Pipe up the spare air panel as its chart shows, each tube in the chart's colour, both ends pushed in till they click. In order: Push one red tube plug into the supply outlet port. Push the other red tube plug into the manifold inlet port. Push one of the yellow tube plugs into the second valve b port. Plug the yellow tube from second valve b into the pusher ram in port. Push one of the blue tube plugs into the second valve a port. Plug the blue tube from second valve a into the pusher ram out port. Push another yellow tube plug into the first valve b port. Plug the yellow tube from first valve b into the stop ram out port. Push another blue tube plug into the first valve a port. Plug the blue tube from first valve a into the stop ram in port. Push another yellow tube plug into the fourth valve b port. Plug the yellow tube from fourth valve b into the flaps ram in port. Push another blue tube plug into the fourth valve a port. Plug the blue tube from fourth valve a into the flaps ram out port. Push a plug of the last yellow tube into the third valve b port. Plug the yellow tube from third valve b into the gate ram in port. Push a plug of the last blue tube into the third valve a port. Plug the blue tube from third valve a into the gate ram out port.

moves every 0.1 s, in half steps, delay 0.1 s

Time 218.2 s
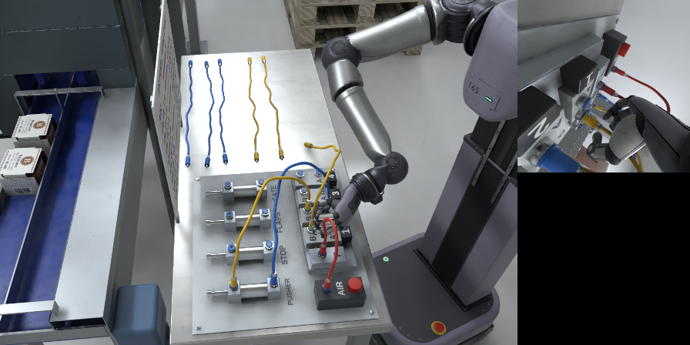C547 R526701404410541514484498401014t514520590i514559592m505537562r492534555e546656488

R596470474491510488500
R597460459485516482500t501501500
R586452446482520478500e525518424
R560448440482522478500e526514427
R534444445484520479500e521504439
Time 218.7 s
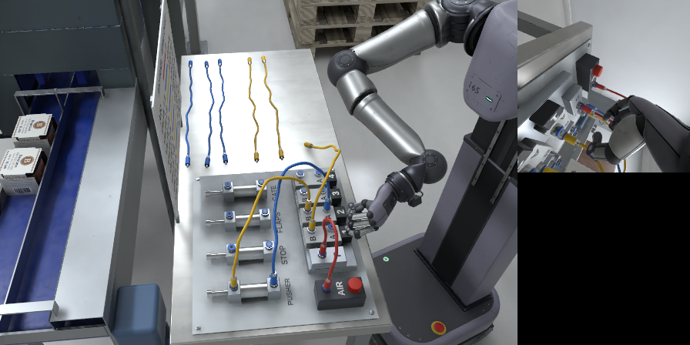C547 R544694397417553519473491404013t514521590i514558591m505537562r492534556e550659476

R508436477486518480500e506492473
R492430514484518479500e491488511
R479426561481522477500
R470424596476526473500
R465426618476528470500e473488607
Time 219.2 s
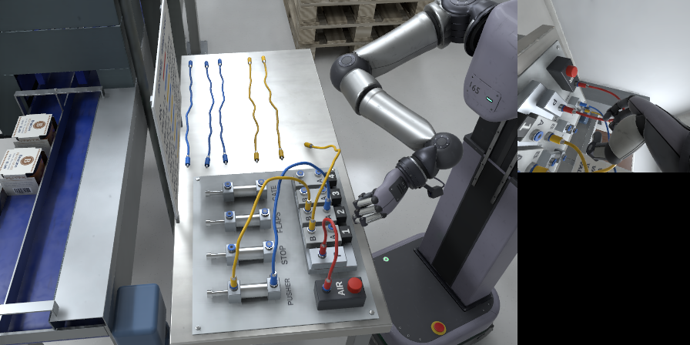C547 R543681400430568522458486411013t514521590i514558591m505537562r492534556e548657478

R461430628474530469500e481492618
R455440631476530470500e490496630
R448446634476530470500e500490636
R443456636477530468500
R437462634475530467500e519462652
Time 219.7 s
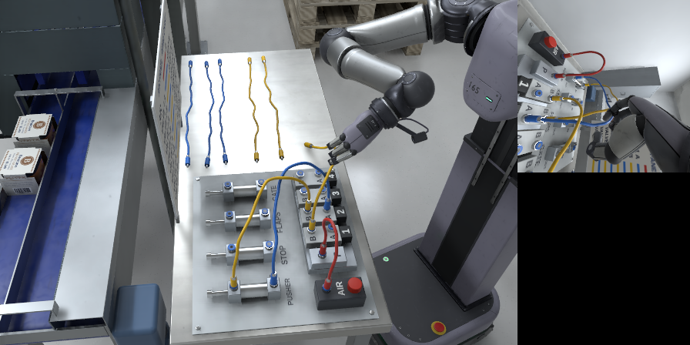C547 R534670426451585521437483424013t514521590i514558591m505537562r492534556e546655504

R432472631475530467500
R428480629474532469500e545446650
R432492631474532469500e561444646
R438506633474530469500
R454526633476530470500
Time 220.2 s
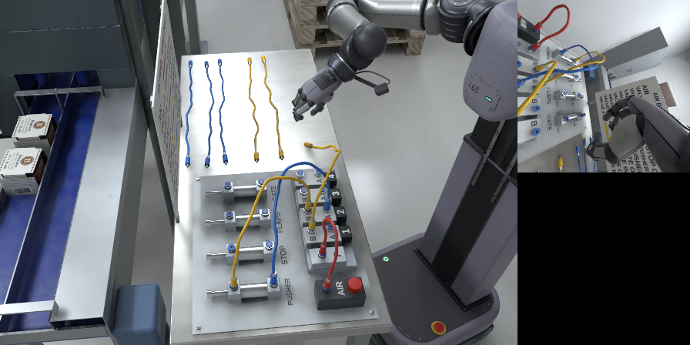C547 R520667453476596513420487442013t514521590i514558591m505537562r492534556e555645534

R476546629476530470500
R503566619475530467500
R526582607476528470500
R547596594482522476500
R558602584488514484500
